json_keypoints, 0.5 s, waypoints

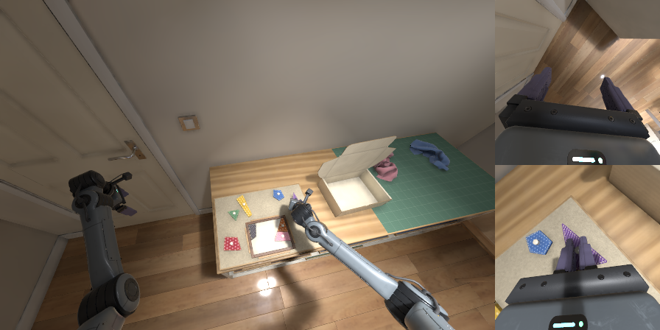R 538 -345 86, 56 -33 -76, -51 -86 0, 13. L 622 440 220, 9 -3 -100, -88 -47 -7, 94. Camera 232 -14 898, 59 -12 -80, -19 -98 0
{"right": {"points": [470.6, -304.7, 176.8, 545.9, -330.4, 85.6, 529.2, -358.7, 85.7]}, "left": {"points": [611.1, 444.1, 339.1, 572.3, 413.5, 215.8, 672.5, 467.4, 223.6]}}

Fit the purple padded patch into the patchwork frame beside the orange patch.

{"right": {"points": [431.3, -282.9, 176.5, 509.0, -266.4, 85.4, 509.9, -294.9, 85.4]}, "left": {"points": [611.0, 444.1, 339.1, 572.3, 413.6, 215.8, 672.4, 467.5, 223.6]}}
